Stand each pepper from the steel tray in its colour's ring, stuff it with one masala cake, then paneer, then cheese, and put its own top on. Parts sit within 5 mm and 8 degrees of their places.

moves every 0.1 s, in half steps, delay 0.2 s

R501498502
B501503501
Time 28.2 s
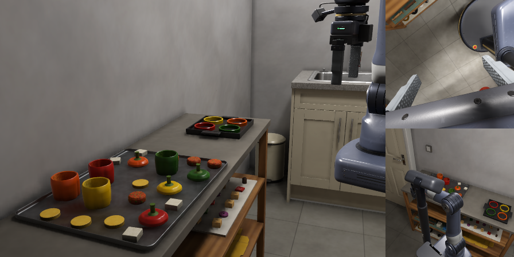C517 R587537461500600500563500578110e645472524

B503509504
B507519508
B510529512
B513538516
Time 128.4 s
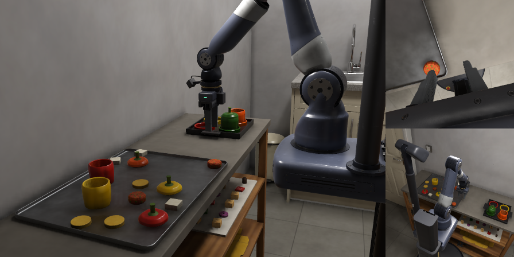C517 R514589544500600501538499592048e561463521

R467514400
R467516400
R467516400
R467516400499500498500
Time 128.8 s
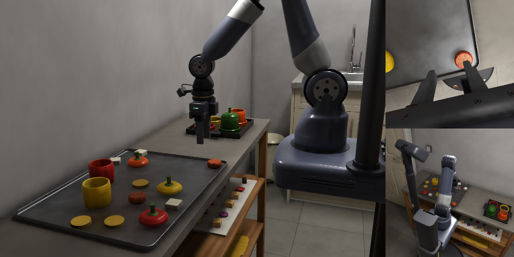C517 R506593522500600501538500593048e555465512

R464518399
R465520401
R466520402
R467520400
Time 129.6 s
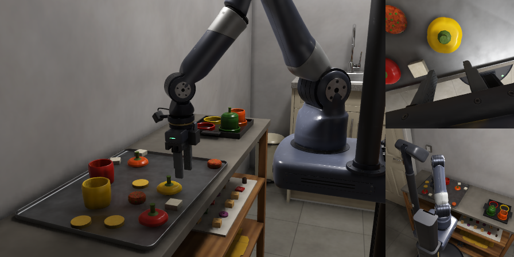C517 R491601478501600501538499593048e540474491

R487522463
R494512484
hold
R501500502
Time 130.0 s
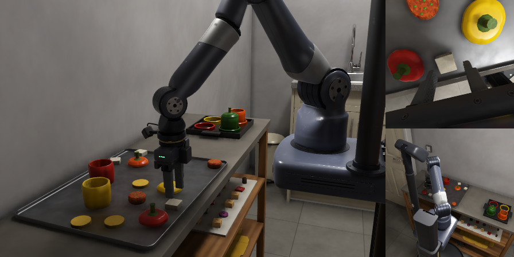C517 R487607463501600500538499593048e535481482

hold
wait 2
R502498503
hold
R502498503
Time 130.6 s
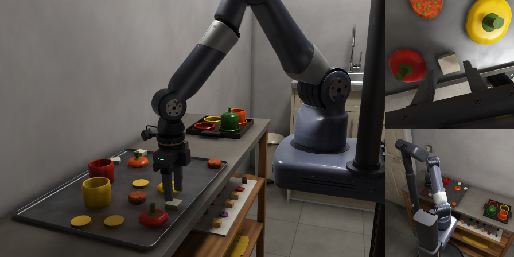C517 R486608462500600500538500593048e534481482

hold
hold
hold
R500512500
R499524498500498500500
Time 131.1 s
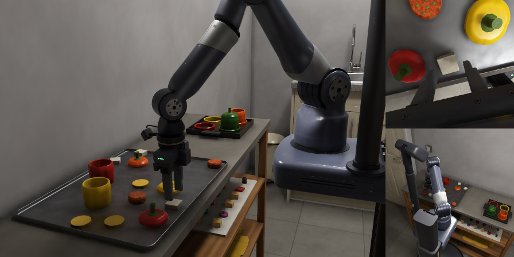C517 R486608463500600500538500593048e534481482

R499528498
R500522500
R503512501
hold
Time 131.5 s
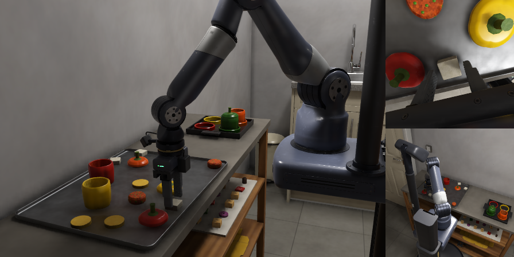C517 R486613462501600500537500593048e532484481

hold
R501498502501500502497
hold
R501500502500500500497
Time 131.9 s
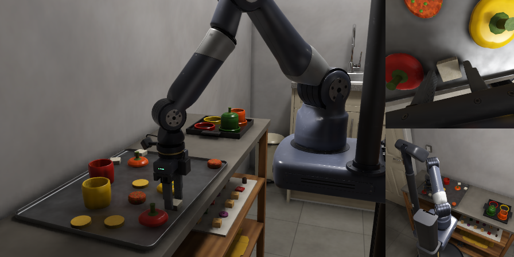C517 R486614462500600500537500593048e531485481

hold
R501498502498500501497
hold
R503498501500500500497
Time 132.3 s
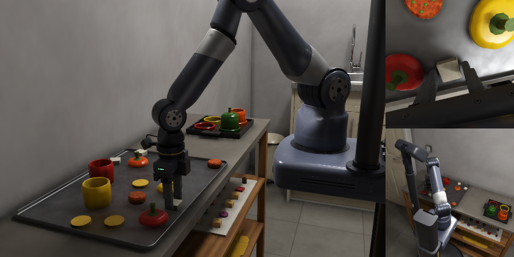C517 R486614462500600500537500593040e531485480

hold
R501500502500500500497
hold
R501498502500500500497
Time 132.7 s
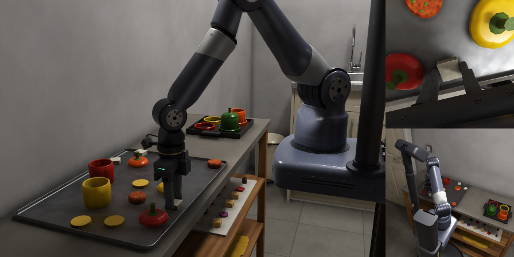C517 R486614462500600500537500593035e531485481

hold
R501498502500500500497
R503500501500500500497
R503500501500500500497
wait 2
R501480502
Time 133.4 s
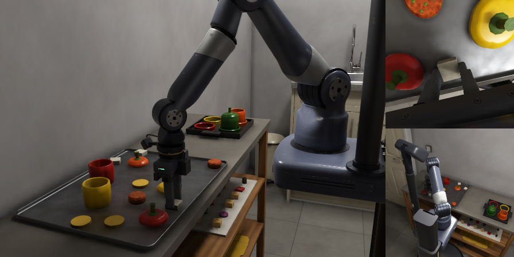C517 R486614462500600500537500593033e531485481

R503458505
R511440527
R518432553
R527440576
R531456590
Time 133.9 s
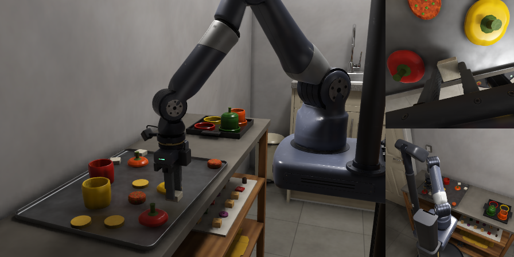C517 R487606465500600500537500593033e536480483

R536464601
R535470599500498500500
R535472604
R535474607
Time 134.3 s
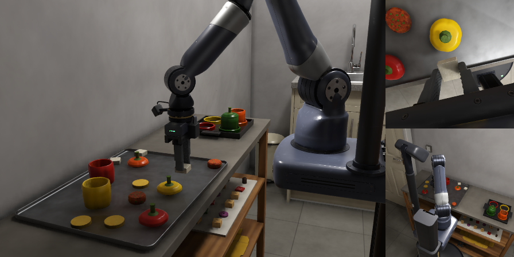C517 R493595483500600500537500593033e545470495

R535478604
R535480604
R535482604
R534482605500498500500
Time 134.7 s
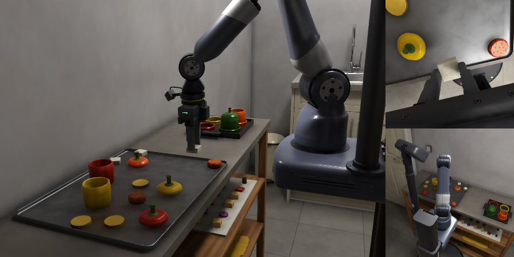C517 R500590506500600499536501593033e554465506

R535484607
R534484605
R535486607
R536486608503498501500
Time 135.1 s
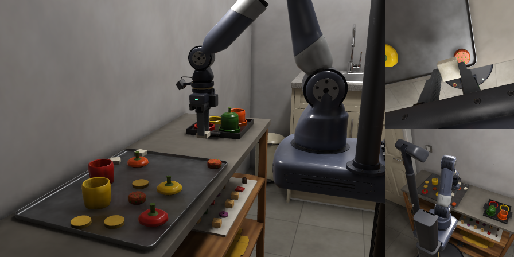C517 R508586528500600499535501594033e561462514

R535488607
R534488605
R533490608
R532492606502498499500
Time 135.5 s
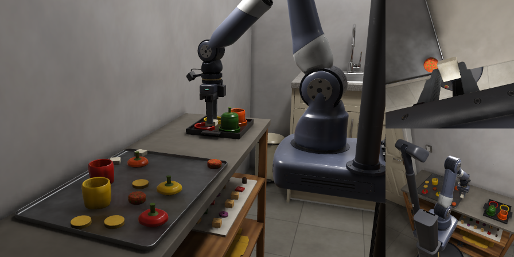C517 R516583551499600499534501594033e566462521

R533492608
R535494607
R536494608
R534496605
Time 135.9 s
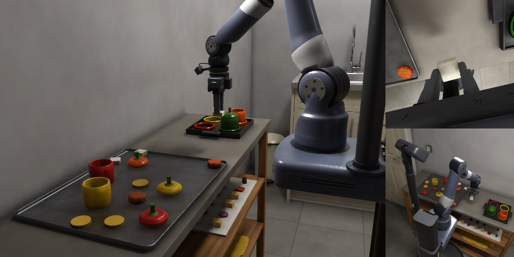C517 R523581573500600500534501594033e567464530

R534496605502498499500
R533498603
R533500603
R535502607500500500500
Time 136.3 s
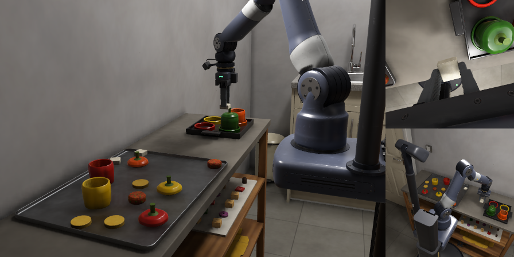C517 R531580597500600500533500594033e568468542

R534504602
R535506604
R534512605502498499500
R533520600
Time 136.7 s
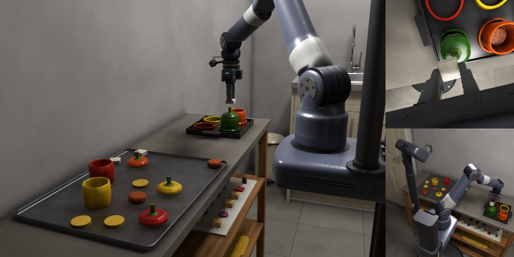C517 R539581620500600499533501595033e569475556

R530534588
R525546574501500502500
R513548542
R504540514
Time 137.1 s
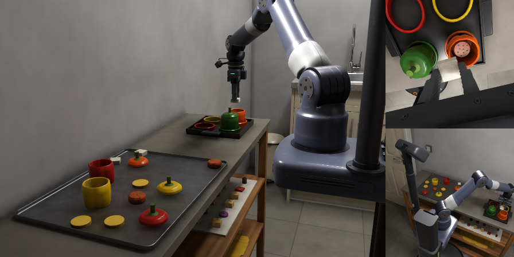C517 R546586642500600499532500595033e570487571

R500522500
hold
hold
hold
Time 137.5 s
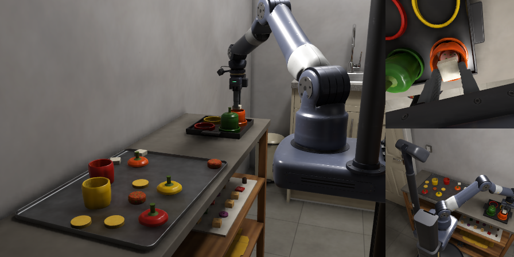C517 R548594648500600499532501595033e570495577

hold
R501498497
R499498496
R498498494
R499498496
hold
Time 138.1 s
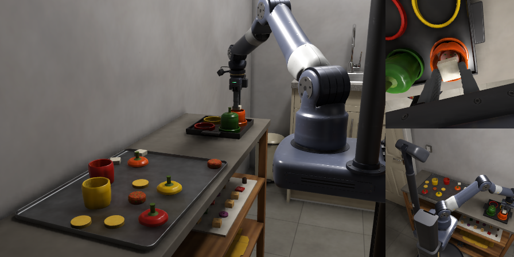C517 R548594647500600500532500595033e570494576

hold
R502500499
R502506499
R502510499
R502510499
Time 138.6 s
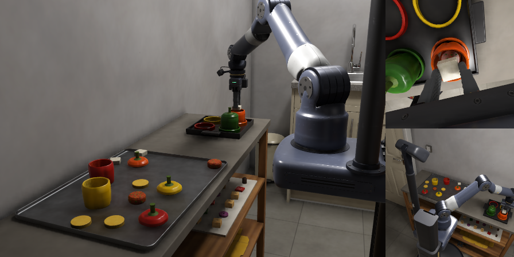C517 R548595647500600500532500595033e570494576

R502508499
R502508499
R502510499
R502510499
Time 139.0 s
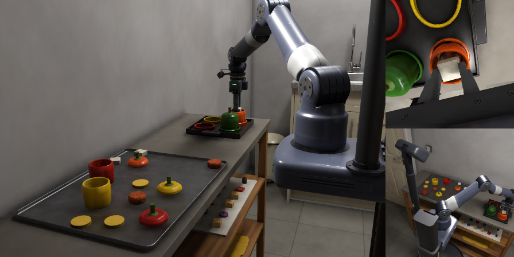C517 R548597647500600500532500595033e570495577

R502510499
R501510497
R501510497
R499510498
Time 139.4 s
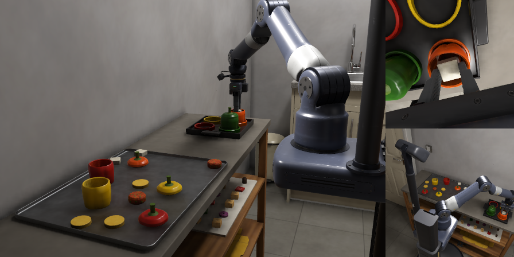C517 R548600647500600500532500595033e569496578

R500510500
R502508499
R502508499
R501510497
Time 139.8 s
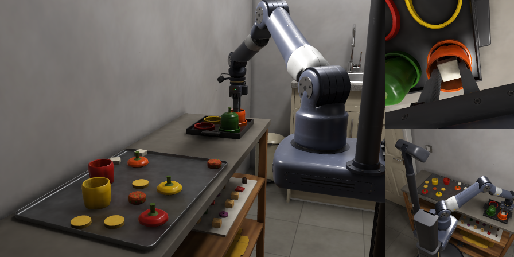C517 R548602647500600500532500595033e569498579

R499510498500500500503
R501506497
hold
hold
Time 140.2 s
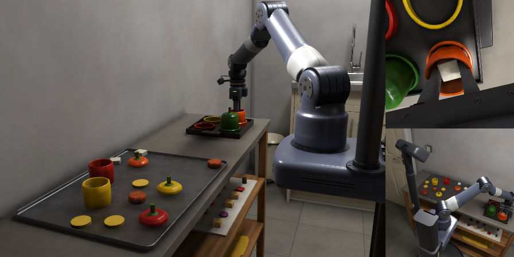C517 R548605647500600500532500595036e569499579

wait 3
R502480499
R502458499
R501430497
R497416492
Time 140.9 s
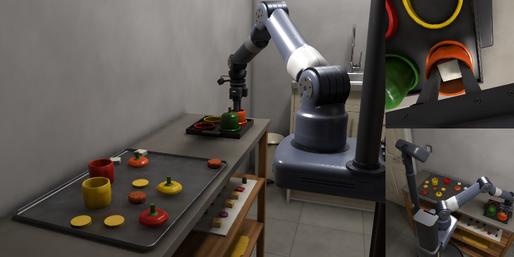C517 R548603647500600500532501595036e569498579

R483426463
R467448428500500500522
R458472408
R457486403
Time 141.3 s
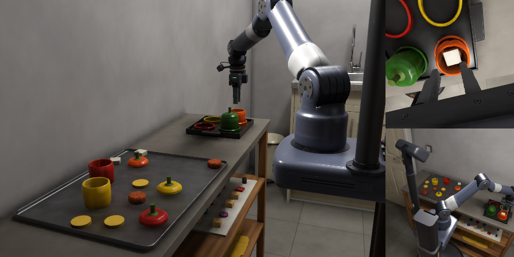C517 R546588644500600500532500595036e570489572

R456494402500502500500
R454498398
R456502402
R455504400
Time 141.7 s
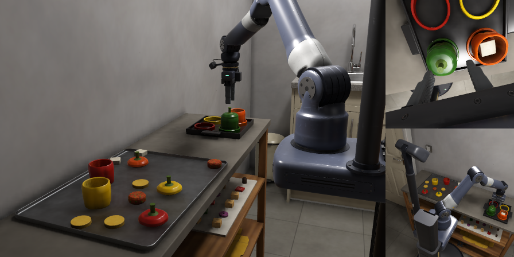C517 R537584624500600500532500595058e567478559

R455504400
R455504400
R456506402500502500500
R455506400
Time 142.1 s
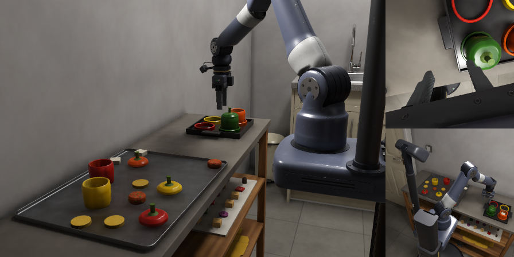C517 R526585602500600500533500595058e563472547

R456508405
R455508403
R456508402498502501500
R457508403
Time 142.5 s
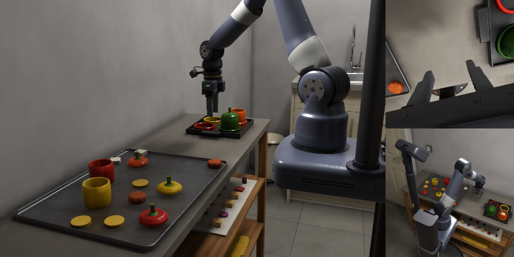C517 R516586581500600501533499594058e560468537

R456510405
R453512401
R456512402497502499500
R456512402
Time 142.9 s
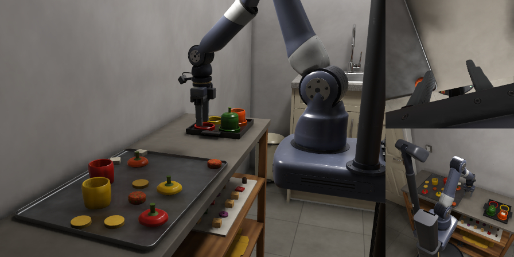C517 R506588559500600501534499594058e555467528

R456512405
R456512405
R457512406500502500500
R457512406
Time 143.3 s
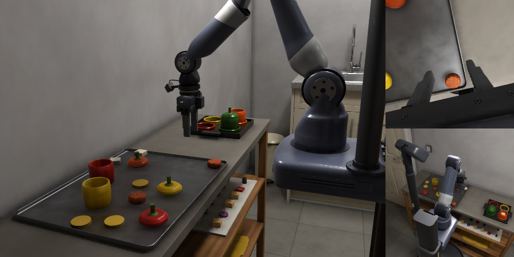C517 R496591538500600500535500594058e549469520

R455512403
R455512403
R456514405
R457514406498502501500
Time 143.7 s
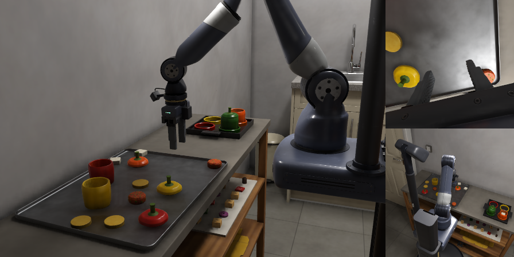C517 R486594517501600500536499593058e542472511

R456516405
R456516405
R457516406
R456516405
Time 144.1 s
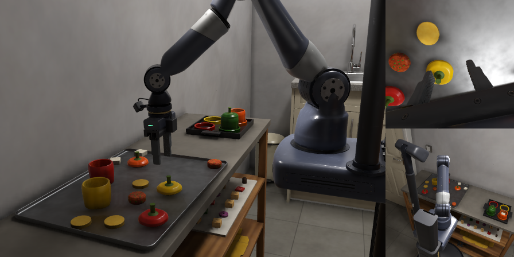C517 R475598495501600500537500593058e534477500

R456518405499502503500
R457518406
R458518408
R457520406
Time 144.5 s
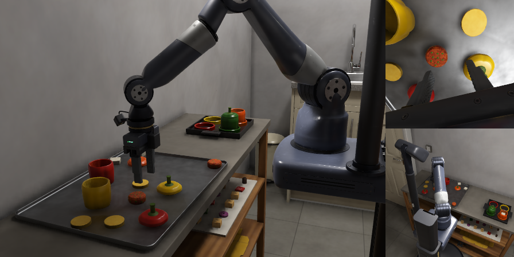C517 R465602474500600500538500593058e527486489

R458524408500500500500
R461526416
R471524438
R484520462
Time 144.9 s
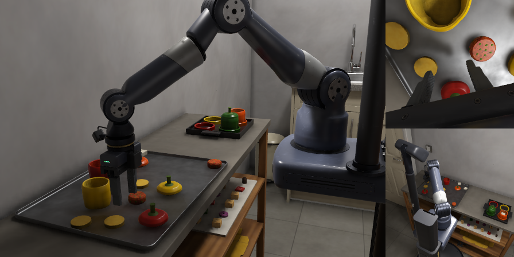C517 R456607453500600501538499592058e521498478

R494512484
hold
hold
hold
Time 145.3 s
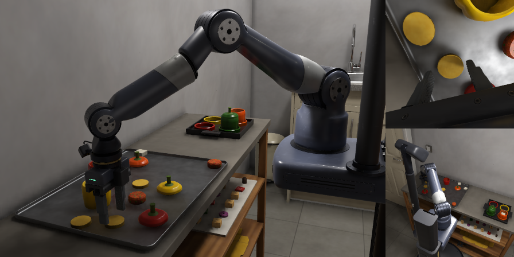C517 R451612444500600501538499592058e517507472

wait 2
R502498503
hold
R502496503
hold
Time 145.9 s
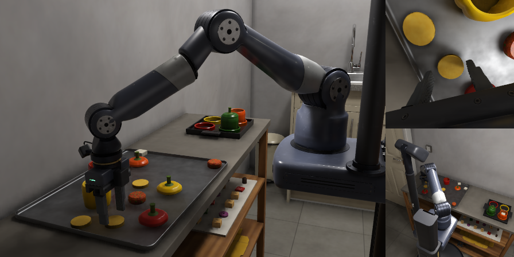C517 R451612444500600500538500593058e517507472

hold
R504506502
R506514501
R506518501
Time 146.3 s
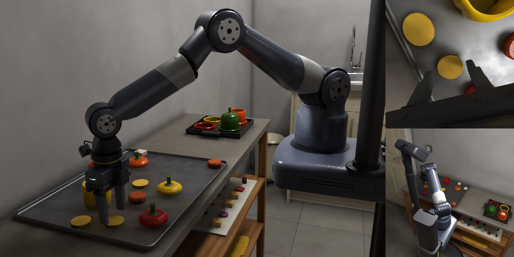C517 R451611444500600500538500593058e518507473

R503514501
R503508501
hold
hold
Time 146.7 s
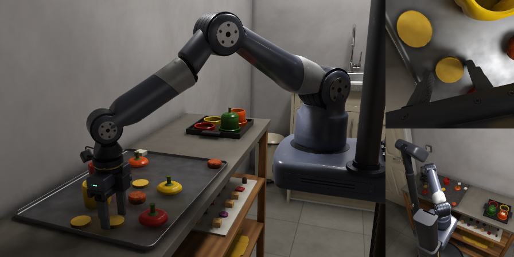C517 R452615444500600500538500593058e517509472

R501498502500502500497
hold
hold
R503498501498498501497
hold
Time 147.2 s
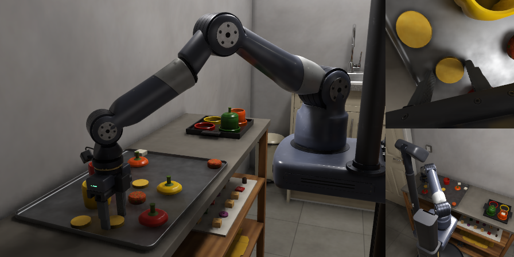C517 R451615444500600501539500592055e517509472

R503498501500500500497
hold
R501498502500500500497
hold
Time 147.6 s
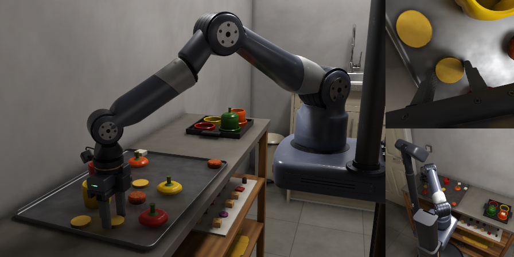C517 R452615444500600500538500592049e517509472

R503498501500500500497
R503498501
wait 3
R503480501
R504460507
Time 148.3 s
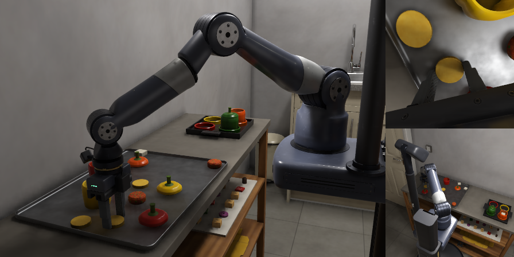C517 R452615444500600500538500592046e517509472

R516442528
R527436554
R538442578
R545456593
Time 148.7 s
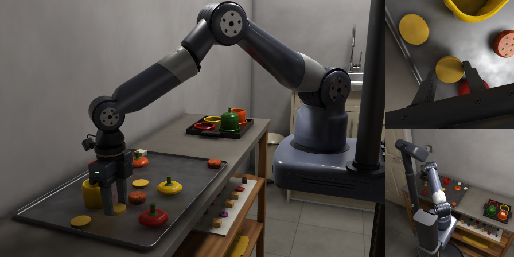C517 R453606448500600500538500592046e519503474

R549466599
R549470599
R548474598
R548476600
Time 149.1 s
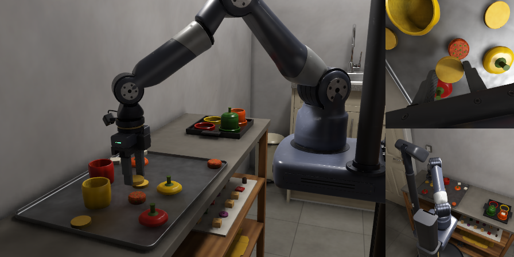C517 R463597468500600500538500592046e527487485

R548480600
R549480602
R550480601
R548482598
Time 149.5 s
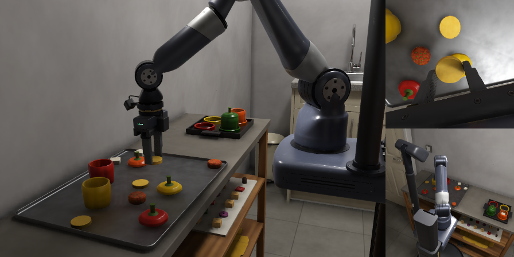C517 R473593490500600500538500592046e535477497

R549484602
R549484602
R548484600
R549486602
